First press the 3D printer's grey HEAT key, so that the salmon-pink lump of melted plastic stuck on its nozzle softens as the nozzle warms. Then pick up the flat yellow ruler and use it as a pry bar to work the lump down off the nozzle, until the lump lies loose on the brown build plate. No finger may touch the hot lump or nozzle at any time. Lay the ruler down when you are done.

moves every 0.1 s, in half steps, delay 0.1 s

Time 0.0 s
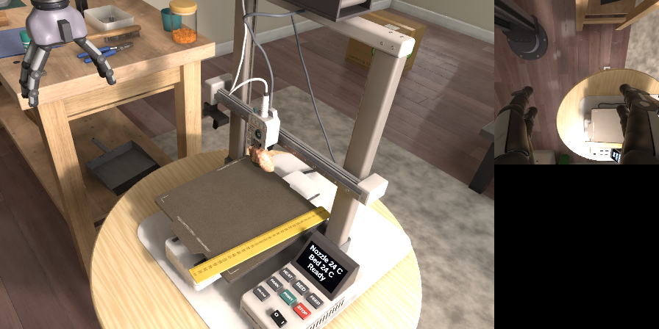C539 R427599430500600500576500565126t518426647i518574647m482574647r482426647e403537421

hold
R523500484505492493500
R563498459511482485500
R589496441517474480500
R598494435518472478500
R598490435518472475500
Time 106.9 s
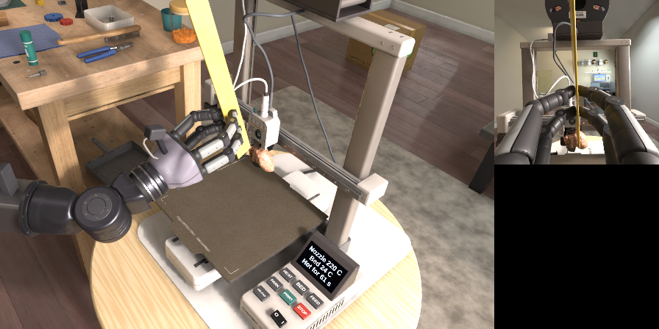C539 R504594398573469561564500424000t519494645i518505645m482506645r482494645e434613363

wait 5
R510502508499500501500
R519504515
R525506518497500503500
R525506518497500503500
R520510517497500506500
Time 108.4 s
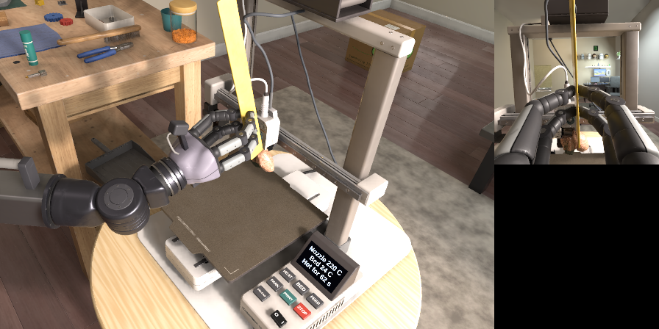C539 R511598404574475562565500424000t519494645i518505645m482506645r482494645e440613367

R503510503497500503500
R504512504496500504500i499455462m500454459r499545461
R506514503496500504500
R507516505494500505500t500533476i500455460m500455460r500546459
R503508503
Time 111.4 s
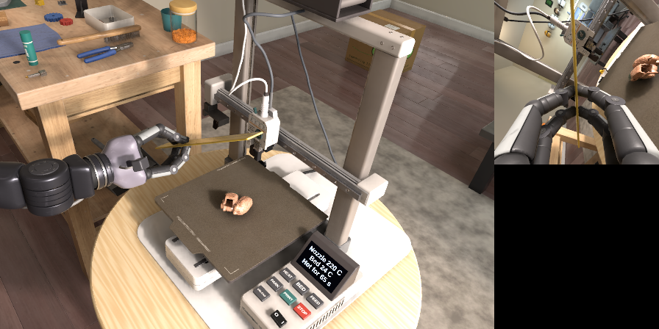C539 R478620415574512566525586456000t519494645i518505645m482506645r482494645e409613374

R455528513526510541500
R454526512526512541500
R456526511526512541500
R459524508524512538500
R473518506516508526500
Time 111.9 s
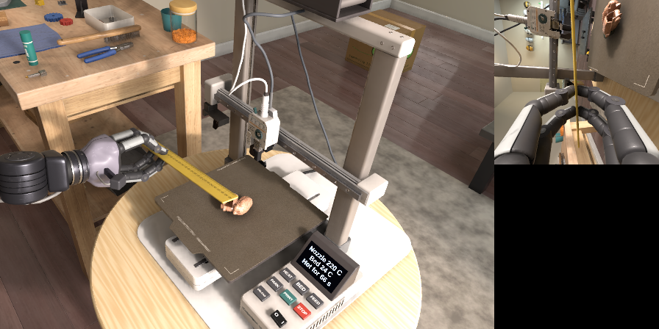C539 R466628418574523563488597478000t519494645i518505645m482506645r482494645e397613378

hold
R500502500
R500500500500500500500
R499504501499500501500
R501524501491500511500
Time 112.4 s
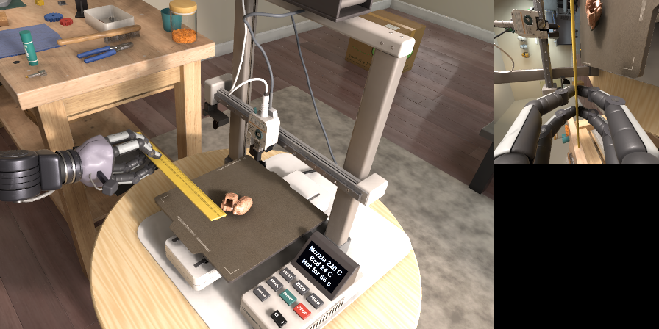C539 R464629419574526562480596483000t519494645i518505645m482506645r482494645e394613379

R501548501483500520500
R501558501480500523500
R501556501481500520500
R501546499484500518500
R501536499487500515500
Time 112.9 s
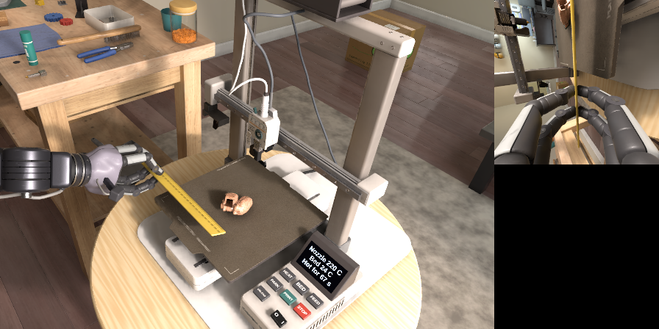C539 R464641419568546557465589470000t519494645i518505645m482506645r482494645e397613382

R500524500491500511500
R499516501494500508500
R500510500
R501504501497500503500
hold
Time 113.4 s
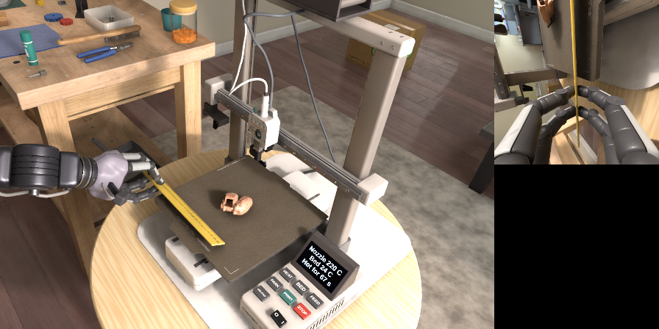C539 R464647419564554554458584465000t519494645i518505645m482506645r482494645e400613383

hold
Rt500526483i500463472m500463473r500538472
R500500500501500499500t500509495i500485493m500486493r500515493
Rt500499500i500500501m500500501r500500501
Rt500499500i500501500m500501500r500499500
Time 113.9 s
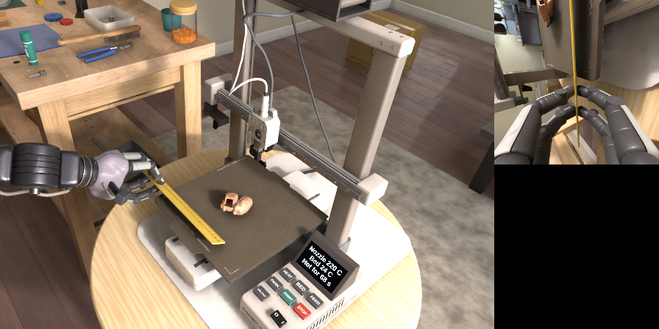C539 R464647419564554554458584465000t519492645i518505645m482506645r482493646e400613384

Rt500499500i500502500m500501500r500499499
Rt500499499i500502499m500502499r500499498
Rt500495500i500507500m500506500r500494499
Rt500488501i500515500m500515500r500486500
Rt500483502i500519501m500518501r500482501
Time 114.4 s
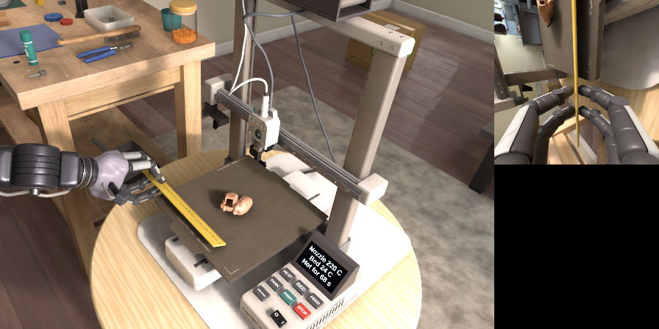C539 R464647419564554554458584465011t519486646i518513646m482513646r482486646e400613384

Rt500480501i500520501m500520501r500480501
Rt500481500i500518500m500518500r500482500
Rt500488500m500513500
Ri500507500r500493500
hold
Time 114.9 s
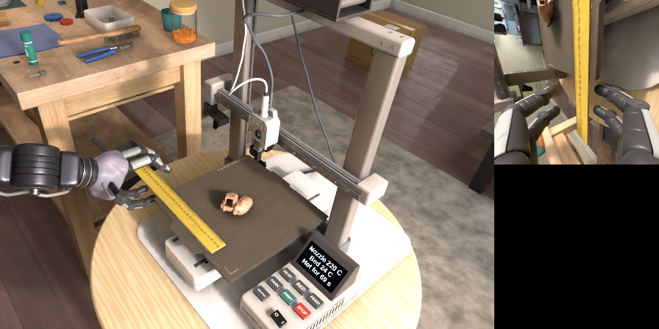C539 R464647419564554554458584465057t519462647i518536646m482536646r482464646e400613384

R496500496t500498500i500503500m500503500r500497500
R478500482t500496500i500505500m500505500r500495500
R459502467499500501500t500498500i500503500m500503500r500497500
R448502458t500493500i500507500m500507500r500493500
R448502455t500498500i500503500m500502500r500497500
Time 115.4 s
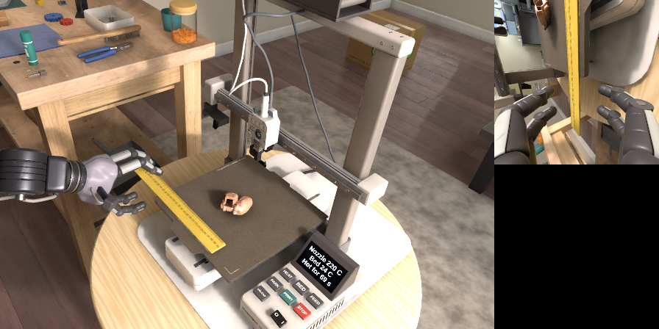C539 R458647414564555554458584464065t519459647i518541647m482541646r482459647e396613381

R448502455499500501500t500493500i500507500m500507500r500493500
R452502459t500493500i500507500m500507500r500493500
R470502476t500494500
R489500491
hold
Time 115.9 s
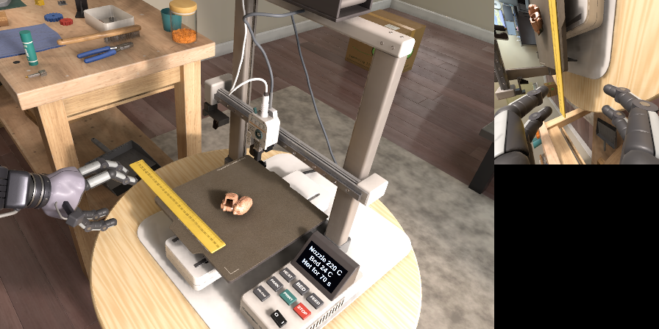C539 R448647405564555554458583464083t519450647i518550647m482550647r482450647e384613373

hold
R500500500
hold
hold
hold
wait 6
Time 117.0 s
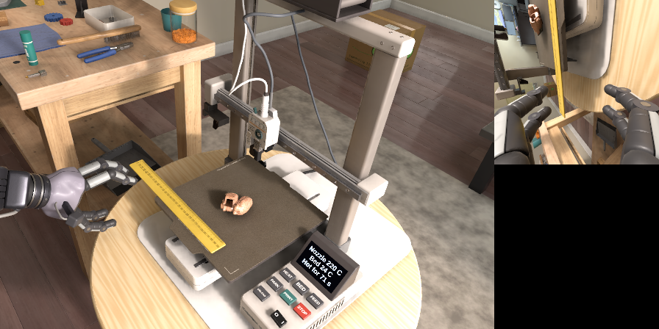C539 R448647405564555554458583464084t519450647i518550647m482550647r482450647e384613373

hold
hold
